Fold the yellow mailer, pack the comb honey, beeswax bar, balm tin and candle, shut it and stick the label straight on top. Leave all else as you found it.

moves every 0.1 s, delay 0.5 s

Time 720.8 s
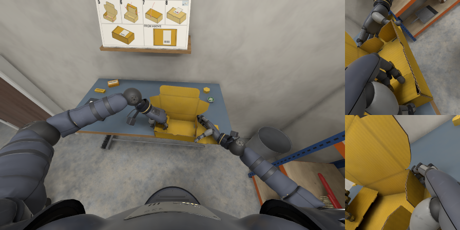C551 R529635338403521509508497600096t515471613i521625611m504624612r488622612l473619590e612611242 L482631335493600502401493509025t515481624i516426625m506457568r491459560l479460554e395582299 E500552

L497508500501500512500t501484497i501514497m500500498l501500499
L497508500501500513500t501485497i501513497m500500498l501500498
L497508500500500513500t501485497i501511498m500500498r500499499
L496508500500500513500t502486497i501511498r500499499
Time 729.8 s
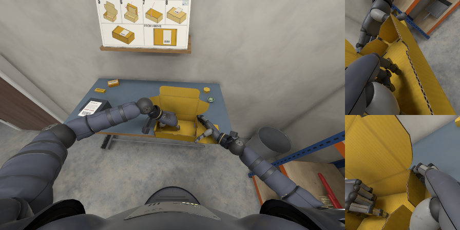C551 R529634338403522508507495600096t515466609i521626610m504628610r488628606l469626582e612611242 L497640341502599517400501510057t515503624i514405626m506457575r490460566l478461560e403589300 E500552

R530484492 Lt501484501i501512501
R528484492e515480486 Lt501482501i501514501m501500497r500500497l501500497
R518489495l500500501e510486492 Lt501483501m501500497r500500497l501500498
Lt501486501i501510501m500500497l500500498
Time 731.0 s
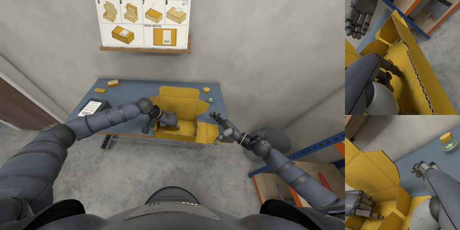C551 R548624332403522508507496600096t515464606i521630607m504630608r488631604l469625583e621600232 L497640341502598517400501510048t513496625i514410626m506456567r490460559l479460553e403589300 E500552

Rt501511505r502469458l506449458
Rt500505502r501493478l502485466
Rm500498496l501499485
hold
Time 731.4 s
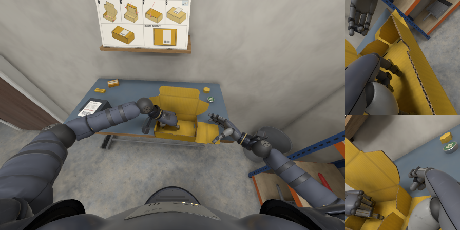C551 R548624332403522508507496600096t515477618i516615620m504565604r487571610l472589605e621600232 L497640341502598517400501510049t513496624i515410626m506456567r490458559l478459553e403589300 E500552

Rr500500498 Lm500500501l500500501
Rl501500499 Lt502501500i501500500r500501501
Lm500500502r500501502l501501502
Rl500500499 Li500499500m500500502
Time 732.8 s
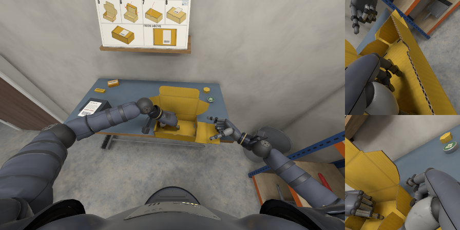C551 R548624332403522508507496600072t516487623i515604624m506543574r490540566l478539560e621600232 L497640341502598517400501510049t513497624i515409626m506456572r490460565l478461558e403589300 E500552

hold
Lm500500501
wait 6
Ri506505498
Ri507506498
Ri506506498
Ri503506498
Ri501506497
Ri501506497
Ri501506497
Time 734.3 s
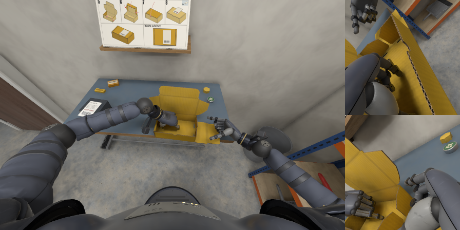C551 R548624332403522508507496600072t516487623i521606624m506543574r490540566l478539560e621600232 L497640341502598517400501510049t513497624i515409626m506456573r490460565l478461559e403589300 E500552

hold
hold
Ri500506497e497504498
Re490511494
Ri500506497e485516492
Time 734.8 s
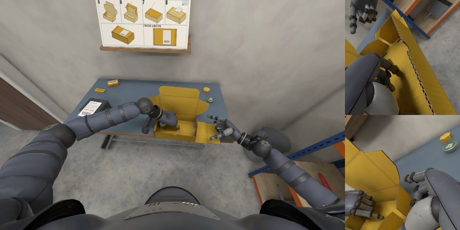C551 R548624332403522508507496600074t516487623i523610623m506543574r490540566l478539560e621600232 L497640341502598517400501510049t513497624i515409626m506456573r490460565l478461559e403589300 E500552

Ri500506497e482518491
Ri501506497e479520491
Ri501505496e476521492
R500501501500499499500i501505496e476520493
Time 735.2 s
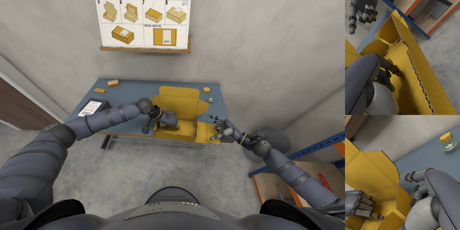C551 R548624332403522508507496600077t516487623i523614621m506543574r490540566l478539560e619602231 L497640341502598517400501510049t513497624i515409626m506456573r490460565l478461559e403589300 E500552

R501502498501498496500i501508494e484512494
R502503495503498492500i501510493
R502503494503497491500
R502504493503497490500
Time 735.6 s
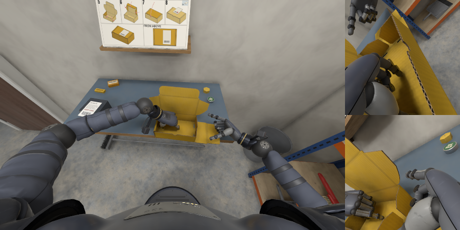C551 R548624332403522508507496600080t516487623i524621617m506543574r490540566l478539560e610611227 L497640341502598517400501510049t513497624i515409626m506456573r490460565l478461559e403589300 E500552

R502505490504496487500
R503506486504494485500
R504506484504494484500
R504507483505494483500
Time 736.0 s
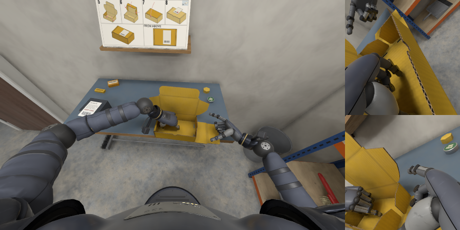C551 R548625330405529506504492600085t516487623i525631610m506543574r490540566l478539560e608612225 L497640341502598517400501510049t513496624i515409626m506456573r490460565l478461559e403589300 E500552

R505507483505494483500
R505507483504494483500
R505508483504494484500
R506509483505494484500
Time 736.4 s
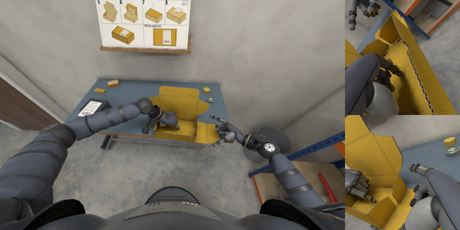C551 R550628323414551501493486599086t516487623i525633608m506543574r490540566l478539560e614606222 L497640341502598517400501510049t513497624i515409626m506456573r490460565l478461559e403589300 E500552

R506509482505493483500
R507510483504493483500
R507512484504494484500
R508513484504494483500
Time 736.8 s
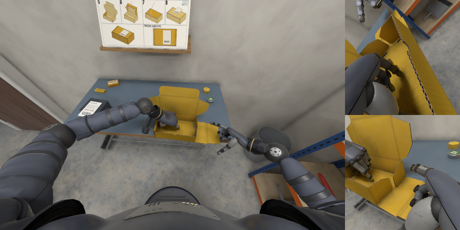C551 R553631315428569499482482597086t516487623i525633608m506543574r490540566l478539560e620597218 L497640341502598517400501510049t513497624i515409626m506456573r490460565l478461559e403589300 E500552

R508515484504494483500
R508516484505494483500
R509519485505494483500
R509521485504494484500
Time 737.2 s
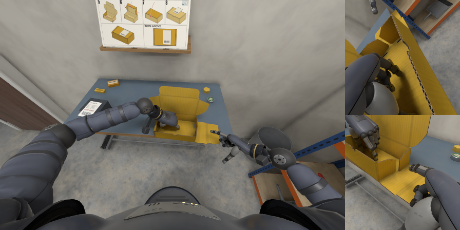C551 R557636307447585499468482593086t516487623i525633608m506543574r490540566l478539560e623590213 L497640341502598517400501510049t513497624i515409626m506456573r490460565l478461559e403589300 E500552

R509524486504494484500
R509524489504495485500
R506516499502497490500
R504507511501499495500
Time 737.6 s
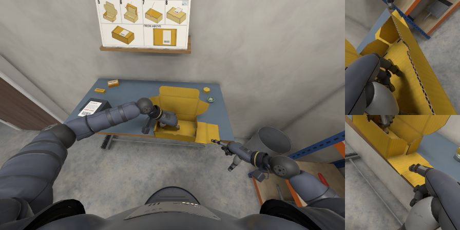C551 R562643299471596502455485588086t516487623i525633608m506543574r490540566l478539560e622587208 L497640341502598517400501510049t513497624i515409626m506456573r490460565l478461559e403589300 E500552

R503503519
R503501522
R503498521
R502495519
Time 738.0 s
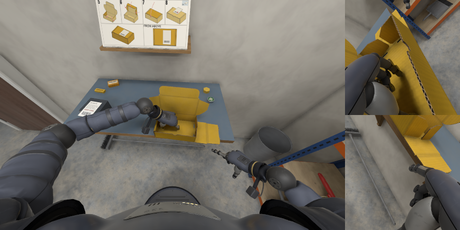C551 R567653294494600507445491583086t516487623i525633608m506543574r490540566l478539560e619589203 L497640341502598517400501510049t513496624i515409626m506456573r490460565l478461559e403589300 E500552

R500487512
R499480506
R499477504500499500500i499501499
R499477506500498500500i497502498
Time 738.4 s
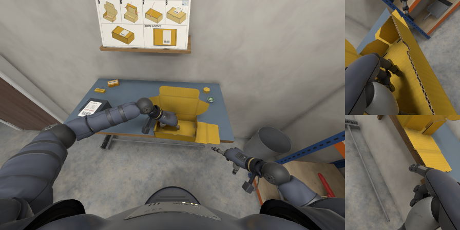C551 R568654302496600507445492583086t516487623i525633608m506543574r490540566l478539560e620592210 L497640341502598517400501510049t513497624i515409626m506456573r490460565l478461559e403589300 E500552

R500479512499493500500i496503497e516485519
R501482517500487501500i496504496e520478530
R501485520501484501500i498503497e520474534
R500486521501484502500i500500501e516477534
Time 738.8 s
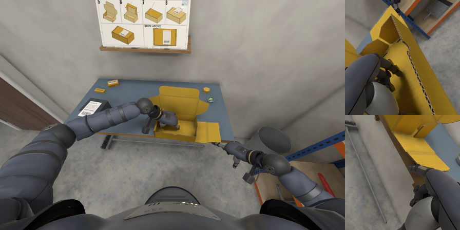C551 R568646305496600507444492582085t516487623i526632609m506543574r490540566l478539560e623590214 L497640341502598517400501509049t513497624i515409626m506456573r490460565l478461559e403589300 E500552

R500488521501484503500i503495504
R500491519502485503500i506495504
R499495512502491502500i507496504
Ri505496503
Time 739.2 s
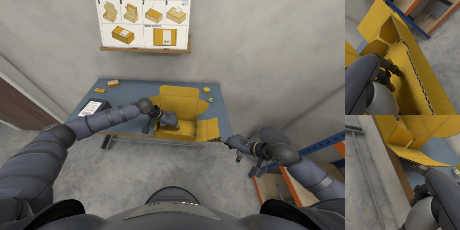C551 R568638310495600507433491574087t516487623i522634607m506543574r490540566l478539560e631582225 L497640341502598517400501509049t513497624i514409626m506456573r490460565l478461559e403589300 E500552

Ri501499501
Ri497505496
Ri493510492
Ri491512490
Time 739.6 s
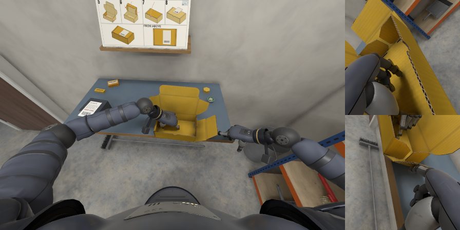C551 R568633318490599508418487556084t516487623i527628611m506543574r490540566l478539560e634578235 L497640341502598517400501509049t513497624i515409626m506456573r490460565l478461559e403589300 E500552

Ri491511489
Ri495509491
Ri502504496
Ri510497503
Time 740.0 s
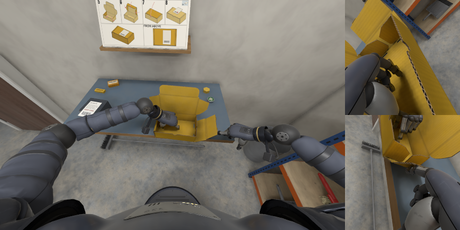C551 R568633318489599508418486556084t516487623i527628611m506543574r490540566l478539560e633578235 L497640341502598517400501509049t513497624i515409626m506456573r490460565l478461559e403589300 E500552

hold
hold
R491494506501497503500t499512502i493478514
R482487511502494505500t499517502i489462517
